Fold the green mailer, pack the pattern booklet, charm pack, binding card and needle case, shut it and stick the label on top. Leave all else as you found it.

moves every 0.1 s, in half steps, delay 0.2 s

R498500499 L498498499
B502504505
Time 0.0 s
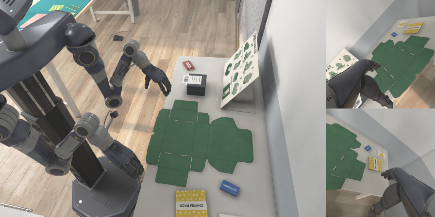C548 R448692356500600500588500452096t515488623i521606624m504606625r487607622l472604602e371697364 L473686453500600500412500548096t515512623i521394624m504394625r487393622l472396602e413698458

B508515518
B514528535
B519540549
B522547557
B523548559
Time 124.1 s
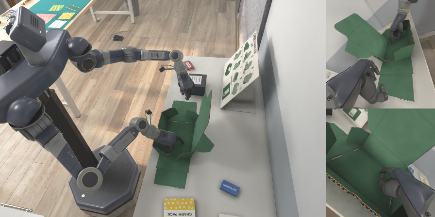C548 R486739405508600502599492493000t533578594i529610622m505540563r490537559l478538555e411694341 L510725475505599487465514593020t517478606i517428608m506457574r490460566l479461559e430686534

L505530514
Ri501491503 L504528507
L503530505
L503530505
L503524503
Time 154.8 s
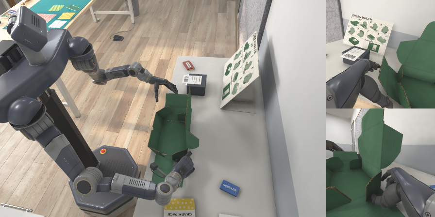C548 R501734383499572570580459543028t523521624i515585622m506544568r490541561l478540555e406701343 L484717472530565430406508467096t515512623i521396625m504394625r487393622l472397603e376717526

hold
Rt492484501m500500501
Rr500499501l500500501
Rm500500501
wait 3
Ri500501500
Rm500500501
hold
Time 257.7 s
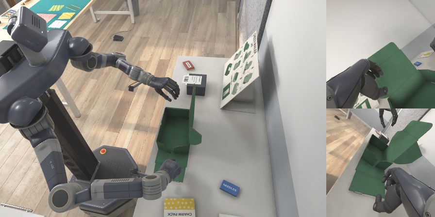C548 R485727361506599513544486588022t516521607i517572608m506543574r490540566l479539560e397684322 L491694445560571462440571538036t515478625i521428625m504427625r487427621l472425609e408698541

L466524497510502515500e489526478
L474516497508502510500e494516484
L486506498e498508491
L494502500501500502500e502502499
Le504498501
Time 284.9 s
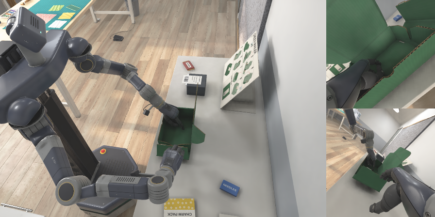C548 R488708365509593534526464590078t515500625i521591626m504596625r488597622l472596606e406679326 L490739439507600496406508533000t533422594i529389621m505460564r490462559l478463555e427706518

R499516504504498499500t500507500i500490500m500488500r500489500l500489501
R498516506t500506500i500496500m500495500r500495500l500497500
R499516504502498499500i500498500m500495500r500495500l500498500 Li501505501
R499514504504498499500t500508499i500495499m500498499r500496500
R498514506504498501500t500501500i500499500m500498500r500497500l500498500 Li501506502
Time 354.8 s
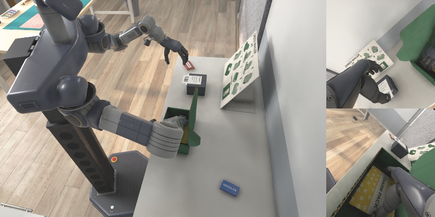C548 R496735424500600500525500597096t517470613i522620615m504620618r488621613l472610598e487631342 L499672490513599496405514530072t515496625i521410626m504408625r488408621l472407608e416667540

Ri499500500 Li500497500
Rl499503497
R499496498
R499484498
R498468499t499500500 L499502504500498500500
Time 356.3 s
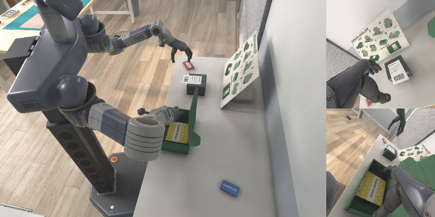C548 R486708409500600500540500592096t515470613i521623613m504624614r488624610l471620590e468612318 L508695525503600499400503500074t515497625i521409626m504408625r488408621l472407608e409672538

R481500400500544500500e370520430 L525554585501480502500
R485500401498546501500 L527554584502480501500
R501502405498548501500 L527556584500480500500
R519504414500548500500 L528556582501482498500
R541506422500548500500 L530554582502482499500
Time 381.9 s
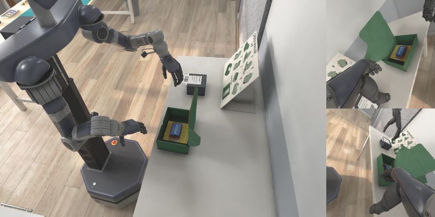C548 R444703396500600500568500573089t515495624i521599625m504599625r488599622l472599605e378702395 L491693478500600499434500575070t515496624i521411626m504411625r488410622l472408608e431677551

hold
hold
hold
hold
hold
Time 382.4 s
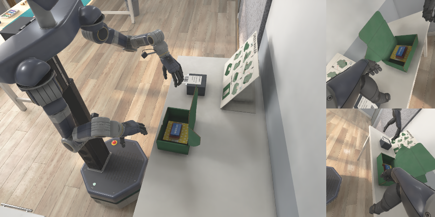C548 R445703395500600500568500574089t515495624i521599625m504599625r488599622l472599605e378702395 L491693478500600500434500575070t515496624i521411626m504411625r488410622l472408608e431677551

R531504494500488500500t500505500i500495500m500496500r500497500l500499501 L509472473499486498500t500496500i500503500m500504500r500504500l500506501
R562508492500476500500t500513500i500487500m500488500r500489500l500492503 L517442451498470493500t500488500i500510500m500512500r500512500l500514501
R573510490500470500500t500513500i500487500m500488500l500491504 L520434441496466493500t500488500i500511500m500512500r500512500l500513500
R573512490501472498500t500512500i500488500m500488500r499489500l500488503 L520436441496466493500t500489500i500511500m500512500r500512500l500510500
R573512490501476498500t500505500i500494500m500495500r499491500l500495501 L519434443496466493500t500491500i500505500m500505500r500505500l500504500
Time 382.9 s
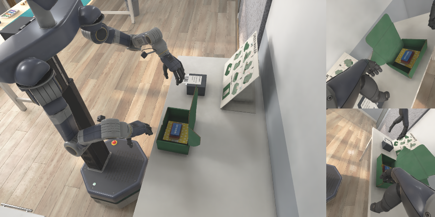C548 R454704394499600500558501581072t515503624i521589625m504591625r488592622l473593608e383701388 L494685471503600498424503565056t515489624i521417626m504418625r488418622l472419610e438675548

R571514490501480498500t500505500i500496500m500495500r500496500l500497500 L517434443496466493500t500498500i500506500m500505500r500505500l500503500
R571520490501488498500t500504500i500498500m500499500r500496500l500498499 L520438441496468493500t500497500i500505500r500503500e579444438
R569522491t501515499i499492500m500496500 L523442438497470495500t500498499i500503499
R541514492t500503500i500498500m500498500 L528452433499476498500t501487497i500507498m500504499
R511504497t500497500i500502500 L532464426499484502500t500498500i500502500m500501500
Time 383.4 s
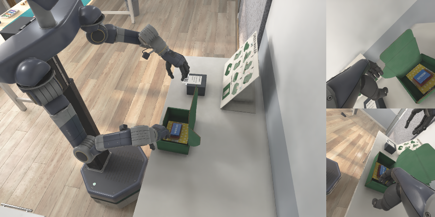C548 R477710391499600500543500591049t515516624i521579625m504582625r487582622l473583609e402693375 L502666453510599497407511534036t515479624i521428626m504428625r488428622l472426609e464659530

Ri500504500 L536474421502490507500t501493499i500505499m500502499
Rt500496500 L539482415502496509500t500505502i500497501m500498501
L542490412501500511500t500504501e523456413
L541494416503500511500e515456419
L526496451
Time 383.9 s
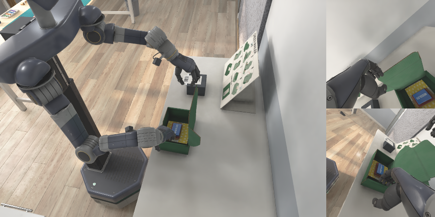C548 R478710391500600500543500590052t515513624i521580625m504580625r487581622l473583609e403692375 L512660430503600499404503526031t515475624i521430625m504429626r488428622l472426609e475647506

L508498486
hold
hold
hold
L498500501
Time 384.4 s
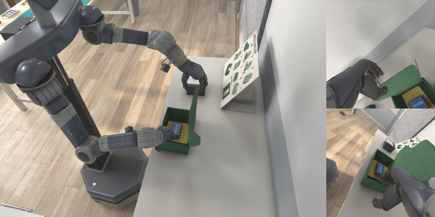C548 R478710391500600500543500590052t515513624i521580625m504580625r487581622l473583609e403692375 L516659423500600500403500526034t515477624i521429625m504428626r488428622l472426609e476643499

hold
R499498502
R499498504
hold
hold
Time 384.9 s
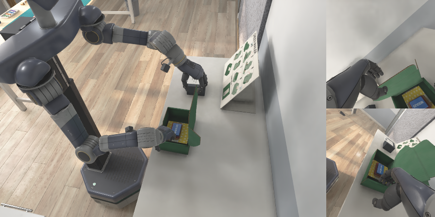C548 R478710391500600500543500590052t515513624i521580625m504580625r487581622l473583609e403692375 L516659423501600500403500526034t515477624i521429625m504428626r488428622l472426609e476643499

hold
R509516498500486500500 L497512497
R517532498500474500500 L496526493
R515532500500480500500 L497532495
R506524500500492500500 L498532499
R499518502 L498530501
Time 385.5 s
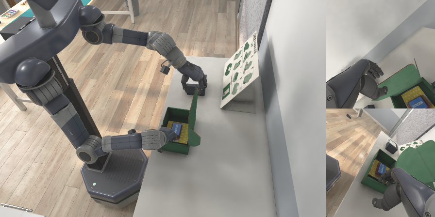C548 R480714390500600500534500594052t515513624i521580625m504580625r487581622l473583609e405691374 L516662422501600500404501526034t515477624i521429625m504428626r488428622l472426609e475645499

R497514503 L496524501
R496512501 L498516501
Rm500502501 L499506502
hold
hold
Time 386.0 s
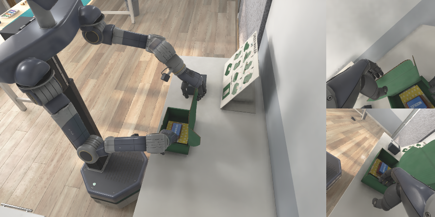C548 R482718391501600501530499595051t515513624i521580625m504579625r487581622l473583609e406690374 L515670422501600500404501526034t515477624i521429625m504428626r488428622l472426609e474650500

Ri501501500m500503501
hold
Ri501502501
L499498502
Rm499503502
hold
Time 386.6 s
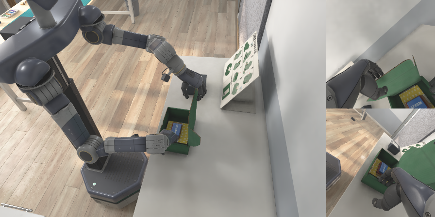C548 R482718390501600502530498595052t515513624i521581626m504580625r487581622l473583609e406691374 L515670422501600500404501526034t515477624i521429625m504428626r488428622l472426609e474650500

L500498500
hold
Lt500495500i500505500m500506500r500505500l500505500
hold
Lt500495500i500506500m500506499r500505500l500505500
Lt500495500i500506500m500506499r500505500l500505500
Ri501501500 Lt500496500i500506500m500506500r500505500l500505500
Rm499503501 Lt500496500i500506500r500505500l501505500
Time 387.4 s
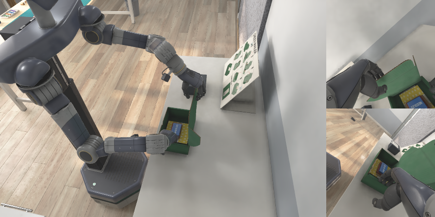C548 R482717390501600502530498595052t515513624i521580626m504580625r487581622l473583609e406691374 L516670422501600500404501526022t515472624i521435626m504435625r488433622l472432609e474650500

Lt500496500i500506500m500505500r500505500l501506500
Lt500496500i500506500m500506500r500505500l500505500
Lt500495500i500506500m500506500r500505500l500505500
Lt499495500i500506500m500505500r500505500l500505500
Ri500500499 Lt499495500m500505500r500505500l500505500
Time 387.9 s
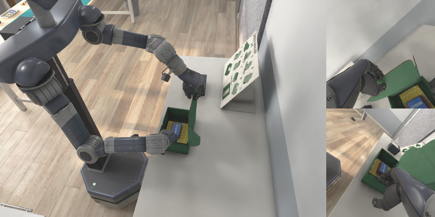C548 R482718390501600502530498595052t515513624i521581626m504580625r487581622l473583609e406691374 L516670422501600500404501526009t516467625i521443626m504443626r488441622l473440609e474650500

Lt500495500r500505500l500505500
Rm499503502 Lt501495498i500505498m500501499r500508500l500507500
Rm499504502 Lt502487495i499509497m501503498
Ri500500501 Lt502479491i499512495m501505497r500503498
Rm499505503 L499500502499500502500t502477490r501504498
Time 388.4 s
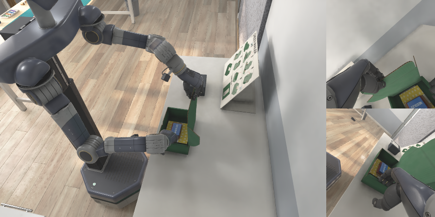C548 R482718390501600501530498595052t515513624i521581625m504579624r487581622l473583609e406691374 L516670422501600500404501526000t515463625i521449626m504448626r487449623l472449610e474650500

Lt502476490i499512495m500505497l501502499
L499498502500500500500t502477491m500505498r501503499
Lt502478491r501504498
Rm500506502 Lm500504498
hold
hold
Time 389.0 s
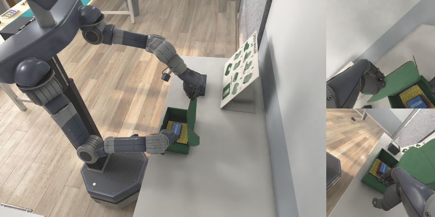C548 R482717390501600501530498595052t515513624i521581626m504579625r487581622l473583609e406691374 L515670422500600500404500527000t516462624i523450626m504449625r488450622l472451609e474650500

hold
Ri500499500m500506503
L495500503498500491500
L486502505494500478500e495516526
L480504507492498469500e491524533
Rm499507502 L480506507490498466500e487530532
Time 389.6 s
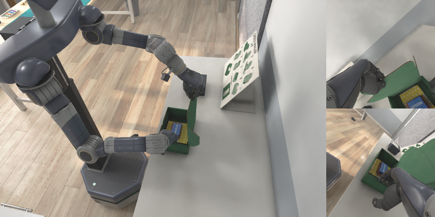C548 R482717390501600501530498595052t515513624i521581626m504580625r487581622l473583609e406691374 L515670422503600500404503527000t516463624i523450626m504449625r488450622l472451609e474650501

L480508507490498466500e486532529
L480510507490498466500e485532527
L484512506490498466500e483534526
L488516505490498466500t502477491l502503499e481534524
L489518503490498466500e479534523
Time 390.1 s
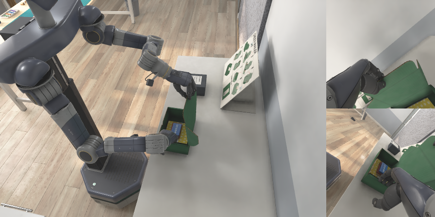C548 R481717390501600501530498595052t515513624i521580626m504581625r487581622l473583609e406691374 L510670424537592490411538525000t516463624i523450625m504450625r488450622l472449610e470659511

Rm500506502 L491522504490498466500e478534521
L495526503488498466500e476534520
L497530503488498466500e476532519
L498532501490498466500
L499532502490498466500
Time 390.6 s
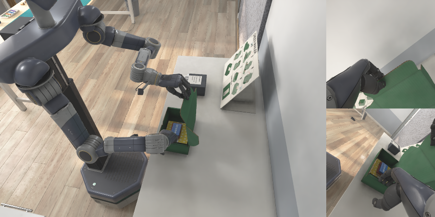C548 R481717390501600501530498595052t515513624i521580626m504581625r487581622l473583609e406691374 L508671424565574482429568520000t516462624i523450626m504449625r488449622l472448610e464667517

Ri499500499 L502532501490500466500
L504530501490500466500
L504532501488498466500e489516493
R498512501i500500501 L506532500488498468500i496513494
L509534498490500466500
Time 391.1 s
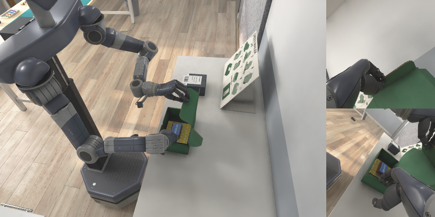C548 R482717390501600501530498595052t515513624i521580625m504581625r487581622l473583609e406691374 L508676424584550477452587514000t516462624i523450626m504449625r488449622l473450610e460672518

L511536499490500466500
L515538498488500466500t503478491i501511496m501504499r501505497
Ri501500500 L519540497488500466500
L517534498492500475500
L509518498497500489500i501512495m500504498r500504498
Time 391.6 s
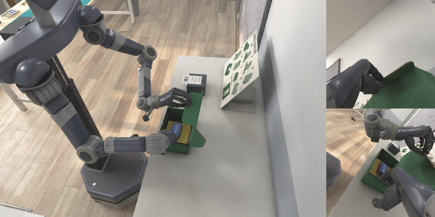C548 R482717390501600501530498595052t515513624i520580626m504581625r487581622l473583609e406691374 L512684423595514474487599504000t515462624i519449626m504448625r488449622l472450609e458677510

hold
Ri500500499
Li498512495l500501500
hold
hold
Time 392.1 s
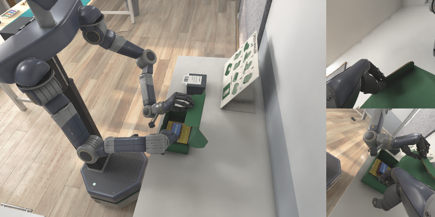C548 R482717390501600501530498595052t515513624i521580625m504580625r487581622l473583609e406691374 L513686423596505473496600502000t516462624i522449626m504449625r487449621l473451609e458677507

L494494500503500513500t501488496i499506498m500502499r501502499
L487482503506500524500t501500500i501500500m500501500r500501500l501500500
L482476504507500527500t500502500i501499500m500499500r500499500l500498500
R498512499 L483476502507500527500t500502500i501495501m500497500r500497500l501499499e503490526
L487478501506500524500t500503500i500494501m500496500r500495500l499495500
Rm499505501 L489480501506500524500t500507500i500489500m500490500r500491500l499486501
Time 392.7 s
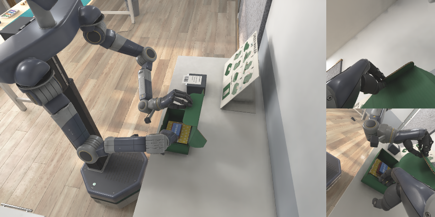C548 R482717390501600501530498595052t515513624i521580625m504580625r487581622l473583609e406691374 L510683423594522474479598506002t516464625i523448626m504448626r487448622l473450609e458676514

L491482502507498527500t500514500i499484499m500487500r500482500l499476500
Ri500500501 L493482502508500525500t500515500i499483500m500483500r500486500l502475498
R496510499498500501500 L495482503506500524500t499510500i499489499r500489500l501487499
Rm499504502 L493480502506500524500m500493500r500493500l501496500
R498512499497500503500 L489476503506500522500r500496500e508490500
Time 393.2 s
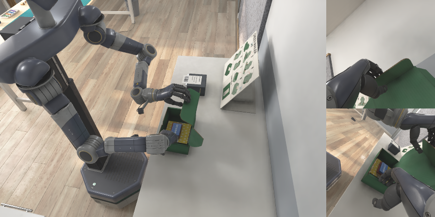C548 R482718390501600501530498595052t515513624i521580625m504581625r487581622l473583609e406690374 L508679424587543476458590512030t516477625i522430626m504433625r487432622l472427609e458675518

R498508499m499503502 L482474506505500520500e511490499
R498488499 L471470509504500516500e507494498
R499462496498502501500 L463464513503500511500l499500500e502496499
R503438480499508502500m500499500 L468466527500502515500e499494518
R508430463500516506500m501496499 L477472546498506522500
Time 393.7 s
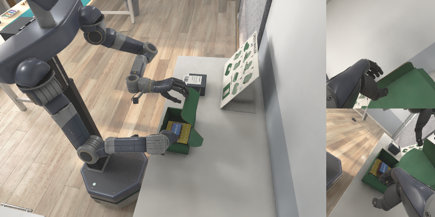C548 R482716390500600501530499595054t515513624i521580626m503584627r487581622l473583609e407690373 L502672425576562479440578517040t515481625i521426625m504426626r487425622l473423609e460673518

R514428448502522509500m501496498 L494484571495512534500
R520426441504524509500 L508494587493516542500e460480611
R532428449506526510500 L514498595492516545500e452466618
R548432461506530510500 L517504591491516547500e450456611
R564438478506532508500 L533510579489512549500e460450587
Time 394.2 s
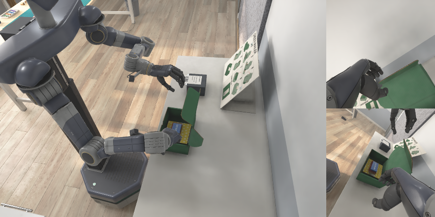C548 R485698378495600503544499590052t515513624i521580626m504580625r487581622l473583609e414682367 L499668440556578472424562521040t515481625i521426625m504426626r487425622l472423609e455670534

R576442493506532508500 L553516566489506549500e479448556
R583446499506532508500 L570522554489502549500
R584452504504530507500 L579528544489498549500
R570472519503522505500 L577530531488496544500
R551492532501514502500 L568530516491498535500
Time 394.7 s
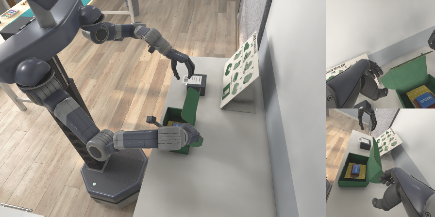C548 R503681373488598513569499573052t515513624i521580626m504580625r487581622l473583609e428665363 L510672460513591460406524524040t515481625i521426625m504426626r487425622l472423609e446657555

R539510541 L549528488495498519500e538492467
R530516543501502498500 L532526465e534496466
R515514529 L514518471500500500500
hold
hold
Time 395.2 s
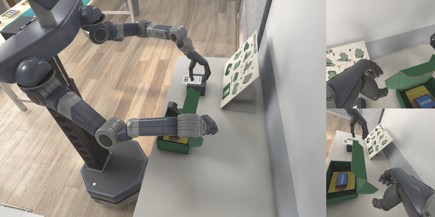C548 R519680383486598516577500564052t515513624i521580626m504580625r487581622l473583609e437656370 L527680460490588454402500521040t515481625i521426625m504426626r487425622l472423609e456654547

hold
hold
hold
R503516503502498507500t500508500i500491500m500492500r500491500l499490500 L502512492502500507500t500493500i500505500m500505500r500506500l500504500
R507532506503496511500t500512500i500488500m500488500r500488500l499488500 L506526485503500513500
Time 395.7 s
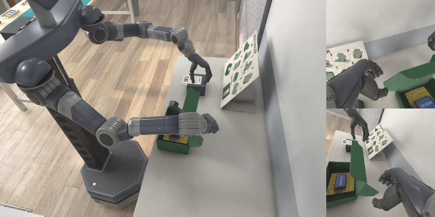C548 R519680383487598516577500564052t515513624i521580626m504580625r487581622l473583609e437657370 L527681459490588454402500521040t515481625i521426625m504426626r487425622l472423609e456654547

R505534505502498509500t500504500i500498500m500499500r500494499l500495500 L505528483504500509500i500505500m500505500l500505500
R498530506501500504500t501517497i500492498m500497499r500495499l500496500 L500526485503500505500t501492498i499504499m500503499
R493524504501500502500t500503500i500497500m500497500 L495522488t500500499i500501500m500501500
R488522505m500496500 L491520487t500501500
R488524505i500501500m500499500 L493520488
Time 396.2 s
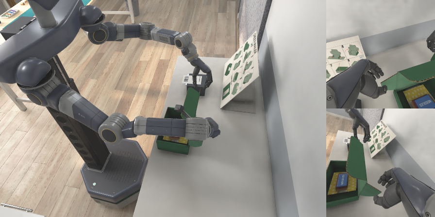C548 R520688385479596518576504565029t515528623i521569625m504573625r487570621l472573609e439654372 L528688456483588456403492521024t515472624i521433625m504432625r487431622l472428609e459655543

R491524504t501513497i500493498m500497499 L494520490
R496512501t500499500i499500500m500498500 L495512495
Rt500497501i500501501 L497504497
Rm500500501
R496498501
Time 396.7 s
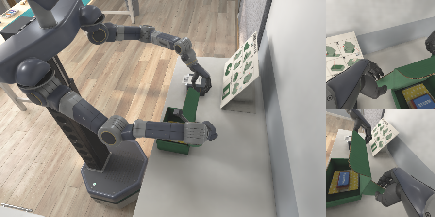C548 R519693386479596518576504565019t516533623i521565624m504568624r487569621l472571609e438658372 L527692454483588456403492521028t515474624i521432625m504432625r487431622l472429609e459657542

hold
hold
hold
R496498501
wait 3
Rt500507500i500494500m500495500r500496500l500495500 Lt500495500i500505500m500505500r500506500l500505500
hold
R496498499t500507500i500493500m500495500r500496500l500495500 Lt500495500i500505500m500506500r500506500l501506500
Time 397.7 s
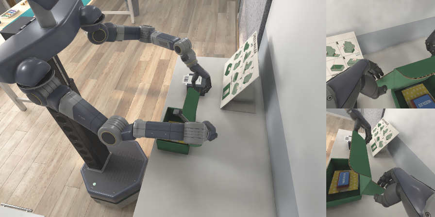C548 R519693386479596518576504565025t515526625i521567626m504567625r487568621l472570609e438658372 L527692453484588456403492521026t515474624i521433625m504433626r487433622l472430609e459658541

Rt500506500i500493500m500495500r500496500l500495500 Lt500496500i500505500m500506500r500506500l501506500
Rt500505500i500493500m500495500r500496500l500495500 Lt500496500i500505500m500506500r500506500l500506500
Rt500506500i500493500m500495500r500496500l500495500 Lt500496500i500505500m500506500r500506500l500506500
Rt500506500i500493500m500495500r500496500l500495500 Lt500495500i500505500m500506500r500506500l500506500
Rt500506499m500495499r500496500l500495500 Lt500495500i500505500m500506500r500506500l500506500
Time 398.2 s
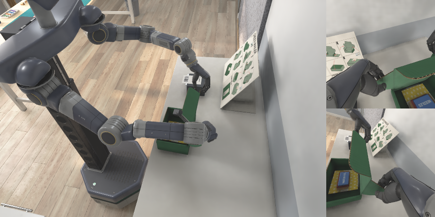C548 R519693386479596518576504565006t515537625i521556626m504559626r487561621l472561609e438658372 L527692453484588456403492521009t515466624i521441625m504442626r487443622l472440610e459658541

Rt500502499i500497499m500494500r500496500l500495500 Lt500495500i500505500m500506500l500506500
Rm500495500r500496500l500495500 Lt500495500i500506500m500504499
Rt500510497i499493497m500499499r500490500l500492500 Lt500497499i499502499m500502499r500504500l500505500
Rt501519494i499490497m500500498 Lt501489496i499505498m500503498
Rt502525490i499487495m500498497 Lt502482493i499508496m500505497
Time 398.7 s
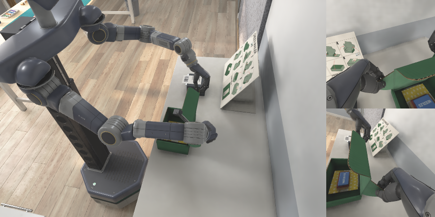C548 R519693386479596518576504565000t515538625i521552626m504553626r487554622l472553609e438658372 L527692453484588456403493521000t515462625i521447626m504448626r487449622l472448610e459657542

Rt502523491m500496498 Lt502480492i499509496m500506497r501504498
Ri498486494r501495498 Lt502480492i499511496m501507497r501505498l500501500
Li499510496r501504498
hold
hold
hold
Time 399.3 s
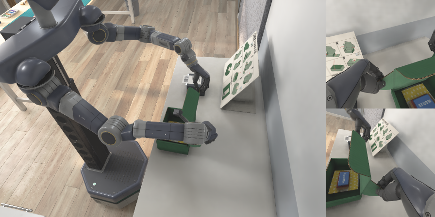C548 R519693385479596518576504565000t515540625i522552626m504554625r486549622l472549609e438658372 L527692453484588456403492521000t515461624i521448625m504448626r487452622l472451610e459658542

Rt501518493i498488495
Rt501515494i499489496m500497499
Rt501516494i499489496
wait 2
R492498498500508500500
R487498494500524500500 L496498501498498499500
R483498493502534501500 L494498500499496498500
R481498493502538501500 L494498500
R481498493502538501500e467542493 L494498500501498498500
